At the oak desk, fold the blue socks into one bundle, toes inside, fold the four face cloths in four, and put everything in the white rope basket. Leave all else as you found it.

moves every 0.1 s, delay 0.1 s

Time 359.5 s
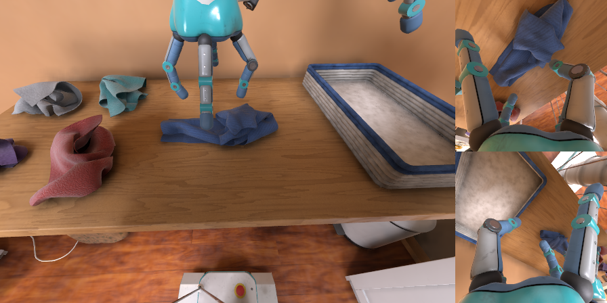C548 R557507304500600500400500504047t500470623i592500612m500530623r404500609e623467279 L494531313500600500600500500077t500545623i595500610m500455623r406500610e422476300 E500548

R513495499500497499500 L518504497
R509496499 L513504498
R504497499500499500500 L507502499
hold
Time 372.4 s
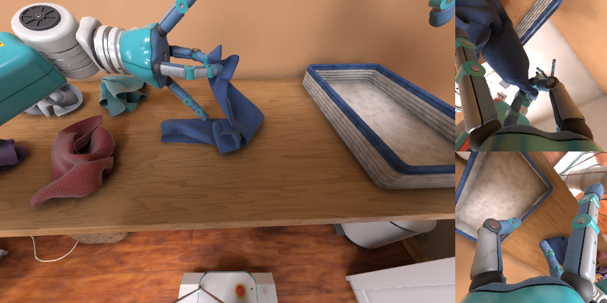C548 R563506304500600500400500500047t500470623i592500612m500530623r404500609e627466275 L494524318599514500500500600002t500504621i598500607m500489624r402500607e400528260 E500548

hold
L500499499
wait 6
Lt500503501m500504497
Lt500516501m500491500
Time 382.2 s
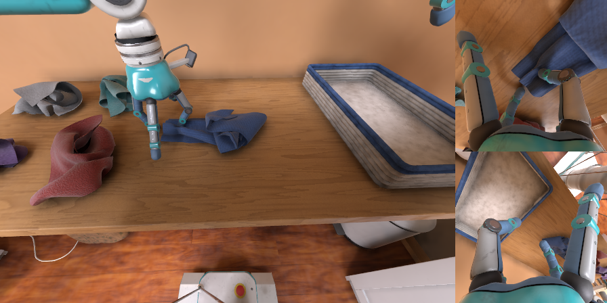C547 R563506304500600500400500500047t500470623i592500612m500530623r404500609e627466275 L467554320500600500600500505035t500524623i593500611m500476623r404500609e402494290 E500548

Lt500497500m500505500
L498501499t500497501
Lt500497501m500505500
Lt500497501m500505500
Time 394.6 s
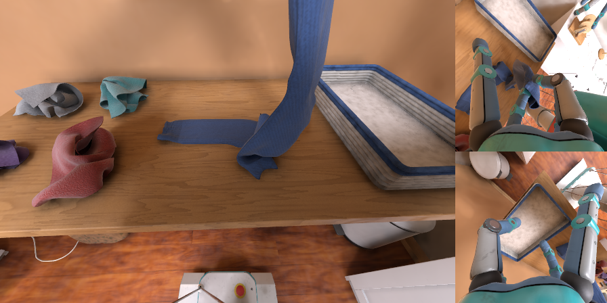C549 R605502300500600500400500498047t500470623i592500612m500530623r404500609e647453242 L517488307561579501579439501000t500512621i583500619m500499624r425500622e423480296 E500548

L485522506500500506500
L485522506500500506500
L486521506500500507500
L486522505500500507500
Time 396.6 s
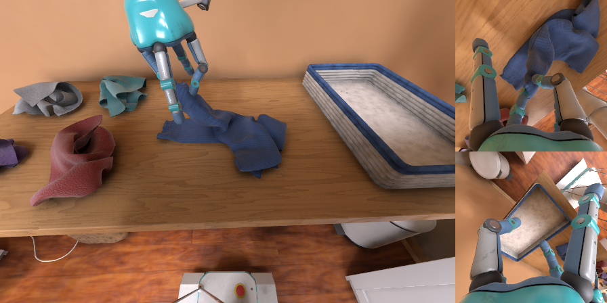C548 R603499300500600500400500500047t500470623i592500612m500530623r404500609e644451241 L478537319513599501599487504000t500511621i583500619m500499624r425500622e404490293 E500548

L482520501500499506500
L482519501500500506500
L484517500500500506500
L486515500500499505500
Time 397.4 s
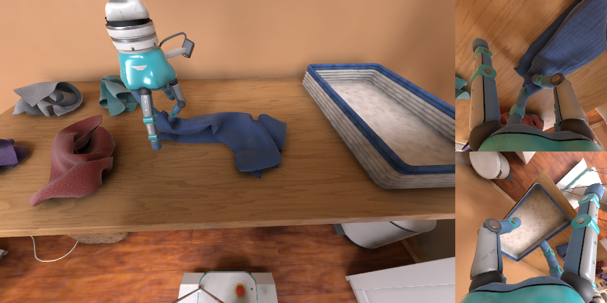C548 R603499300500600500400500500047t500470623i592500612m500530623r404500609e644451241 L466550320501600500600500505000t500511621i583500619m500499624r425500622e401492290 E500548

hold
hold
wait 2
L500500499
L499503499
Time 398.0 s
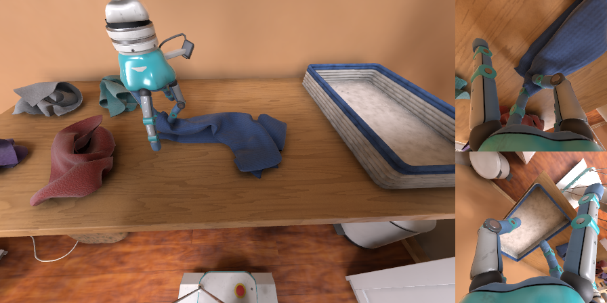C548 R603499300500600500400500500047t500470623i592500612m500530623r404500609e644451241 L466550320500600500600500505000t500511621i583500619m500499624r425500622e401493290 E500548

L499504499
L499504500
L499502499
hold
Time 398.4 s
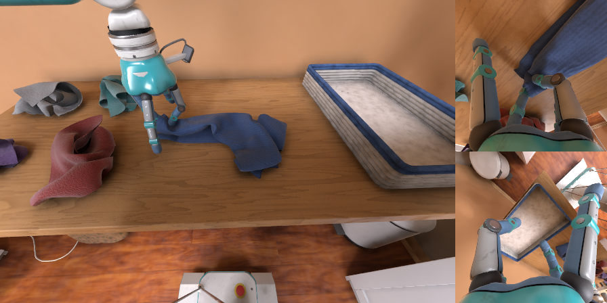C548 R603499300500600500400500500047t500470623i592500612m500530623r404500609e644451241 L466552320500600500600500505000t500511621i583500619m500499624r425500622e401493290 E500548

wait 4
L501498500t500472477i503500498m500541450r499500500
L503498500t500485488i507500495m500526473r492500496
L504498499t500506499i512500491m500499492r485500492
L504499499t500517502i510500492m500473499
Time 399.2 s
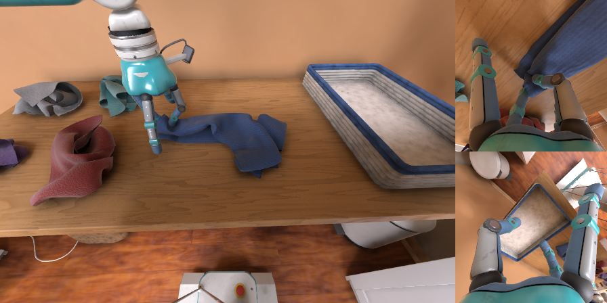C548 R603499300500600500400500500047t500470623i592500612m500530623r404500609e644451241 L466552320500600500600500505000t500511621i584500618m500499624r423500621e401493290 E500548

L503499499t500520504m500470499r489500493
L503498499t500516503i504500496r493500495
L503498499t500506501i504500496m500487501
L503499500t500501500r497500497
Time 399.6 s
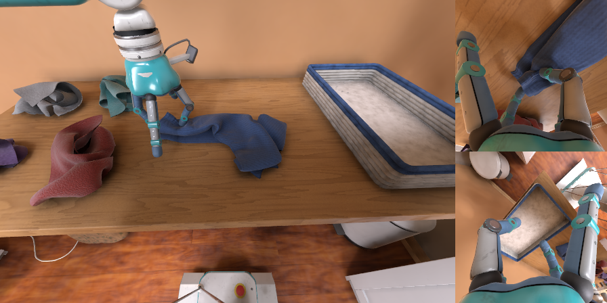C548 R603499300500600500400500500047t500470623i592500612m500530623r404500609e644451241 L468551320500600500600500505041t500529623i593500611m500475622r409500613e402494290 E500548

L503499500t500499500m500500501r497500497
L503498499m500501501r497500497
L504498499t500499500
L504498499
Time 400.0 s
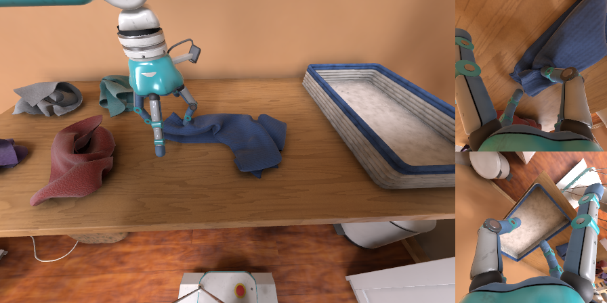C548 R603499300500600500400500500047t500470623i592500612m500530623r404500609e644451241 L469551320500600500600500505046t500529623i596500608m500471623r408500613e404494291 E500548

L503498499
L503498499
L503498499e504504500
L503498499
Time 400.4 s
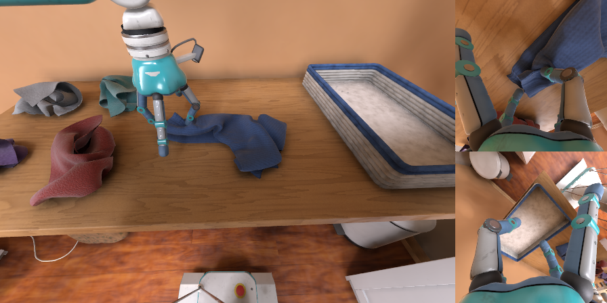C548 R603499300500600500400500500047t500470623i592500612m500530623r404500609e644451241 L471551320500600500600500505045t500529623i596500608m500471623r408500613e405494291 E500548

L502499500i500500501
hold
hold
hold
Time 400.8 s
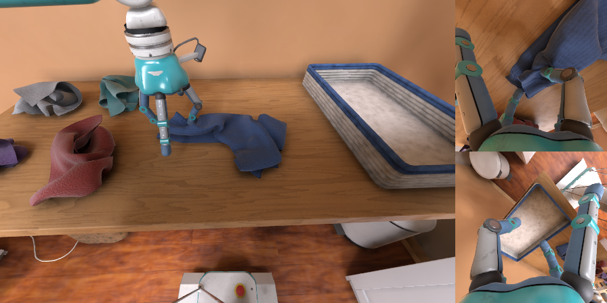C548 R603499300500600500400500500047t500470623i592500612m500530623r404500609e644451241 L472551320500600500600500505045t500529623i597500608m500471623r408500613e406495291 E500548

hold
L502499499
L504499499
L506499499
L506500499
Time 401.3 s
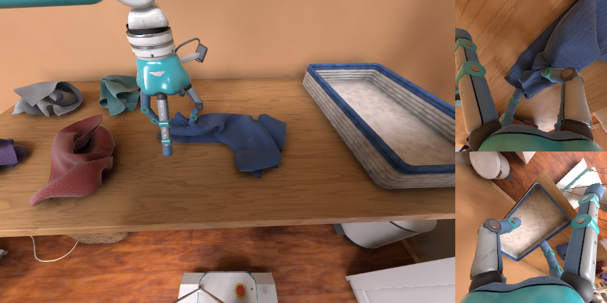C548 R603499300500600500400500500047t500470623i592500612m500530623r404500609e644451241 L473551320500600500600500505045t500529623i596500609m500471623r408500613e406495291 E500548

L503502499
L501505500
L500506499
L500504499
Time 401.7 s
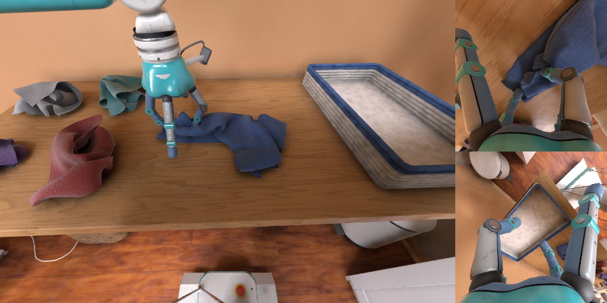C548 R603499300500600500400500500047t500470623i592500612m500530623r404500609e644451241 L474553320500600500600500505045t500529623i596500609m500471623r408500613e408496291 E500548

L500502499
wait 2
R500499500
Lt500496501m500505500r495500496
Lt500496500
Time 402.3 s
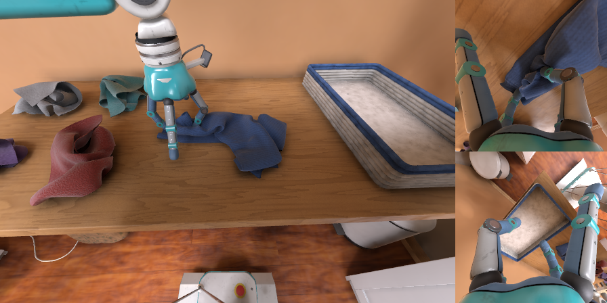C547 R603499300500600500400500500047t500470623i592500612m500530623r404500609e644451241 L474554320501600500600499505043t500528623i596500609m500472623r408500612e408496292 E500548

Lt500495500m500505500
Lt500495500m500505500
Lt500495500m500505500
Lt500495500m500505500
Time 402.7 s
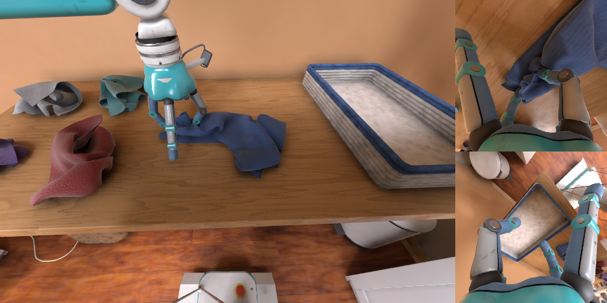C547 R603499300500600500400500500047t500470623i592500612m500530623r404500609e644451241 L474554320501600500600499505034t500523623i596500609m500477623r404500609e408496291 E500548

Lt500495500m500505500
Lt500495500m500505500
Lt500495500m500505500
Lt500495500m500506500
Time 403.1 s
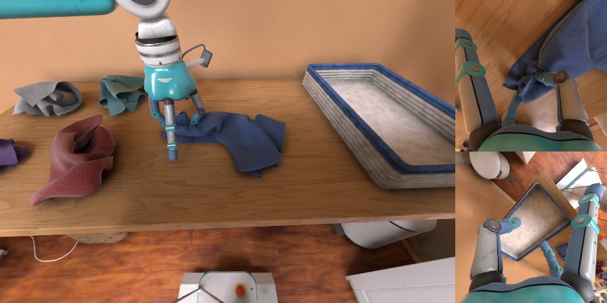C547 R603499300500600500400500500047t500470623i592500612m500530623r404500609e644451241 L474554320501600500600499505023t500518623i596500609m500482623r404500609e408496292 E500548

Lt500495500m500506500
Lt500495500m500506499
Lt500495500m500506499
Lt500495500m500506499
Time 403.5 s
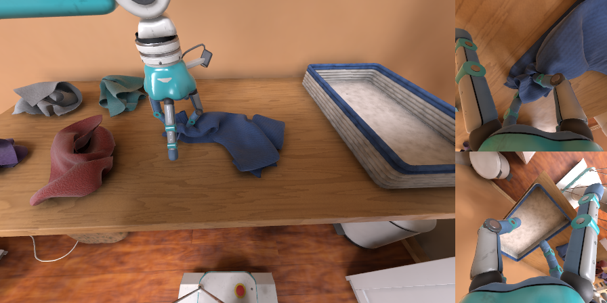C547 R603499300500600500400500500047t500470623i592500612m500530623r404500609e644451241 L474553320501600500600499505013t500513623i596500609m500487624r404500609e408496292 E500548

Lt500501500m500506500
Lm500507499
Lm500508499
Lm500508499
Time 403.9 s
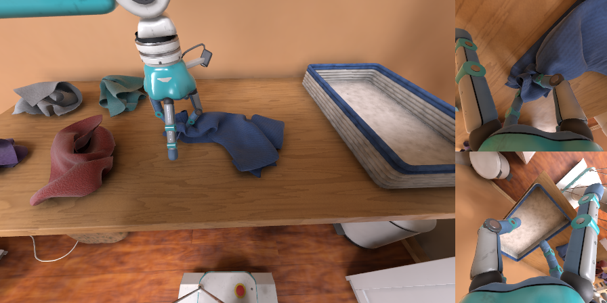C547 R603499300500600500400500500047t500470623i592500612m500530623r404500609e644451241 L474553320501600500600499505010t500513623i596500609m500490624r404500609e408496292 E500548

Lt500499499m500505498
Lt500485492i499500501m500522484r501500501
Lt500472481i497500503m500536465r503500503
Lt500466472i494500505m500541450r506500505
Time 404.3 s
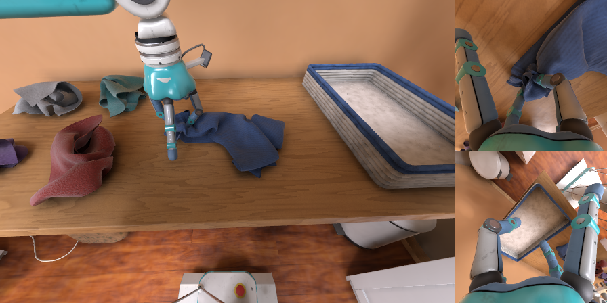C547 R603499300500600500400500500047t500470623i592500612m500530623r404500609e644451241 L474554320500600500600500505004t500512622i596500609m500494623r404500609e408496292 E500548

Li494500505r507500505
Lt500469473i494500504r506500504
Li495500504r505500504
Li494500504r506500504
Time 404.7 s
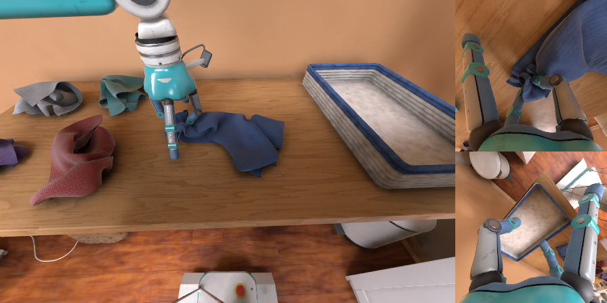C547 R603499300500600500400500500047t500470623i592500612m500530623r404500609e644451241 L474554320501600500600499505003t500510622i588500615m500494623r412500615e408496291 E500548

Li494500504
Li496500503
Li497500502r504500502
Lr504500502
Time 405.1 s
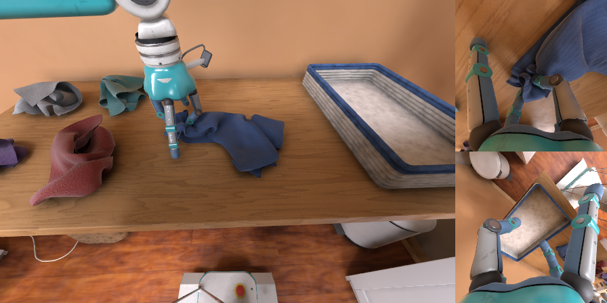C547 R603499300500600500400500500047t500470623i592500612m500530623r404500609e644451241 L474554320501600500600499505003t500510622i584500618m500494623r417500618e408496291 E500548

Li500500499r504500502
Li500500499r504500502
Li499500500r504500502
Li495500502
Li494500503r503500501
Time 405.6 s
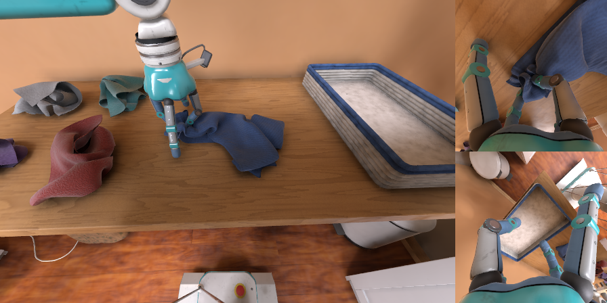C547 R603499300500600500400500500047t500470623i592500612m500530623r404500609e644451241 L474554320501600500600499505003t500510622i582500619m500494623r422500621e408496291 E500548

Li494500503
hold
hold
L500496499
